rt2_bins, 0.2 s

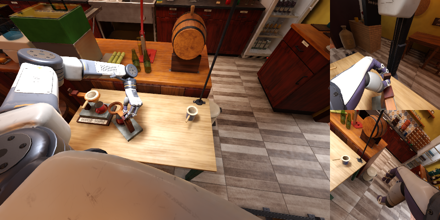R 530 -341 1309, 0 0 -100, 91 43 0, 46, tips 15 16 124, 24 77 125, 7 77 125, -10 40 66, -22 40 59. L 351 344 1028, -65 17 -74, 31 95 -6, 4, tips 15 -35 124, 24 -54 125, 6 -54 125, -10 -43 56, -22 -42 51. Base. Camera 117 29 1559, 53 23 -82, 40 -92 0

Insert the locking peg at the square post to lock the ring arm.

0 128 128 128 128 128 128 132 128 128 128 128 128 128 128 128 128 128 128 128 128 128 128 129 130 125 131 125 130 255 128 128 128 128 128 128 128 128 128 128 128 128 128 128 128 128 128 128
